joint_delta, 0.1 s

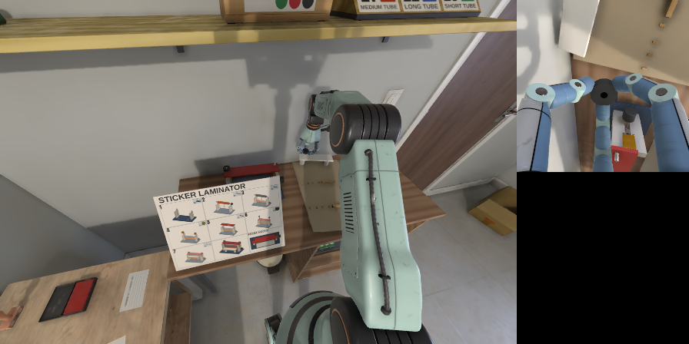R joints 19 46 63 1 60 -169, 631 -221 171, 12 -5 -99, -86 50 -13, 24, tips 0 -19 145, 18 10 146, -18 10 145. Torso joints 312. Base. Camera 47 188 715, 67 -19 -72, -27 -96 0

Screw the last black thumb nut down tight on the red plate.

R459494472501548496486t500515493i480489489m519489489 B500500500
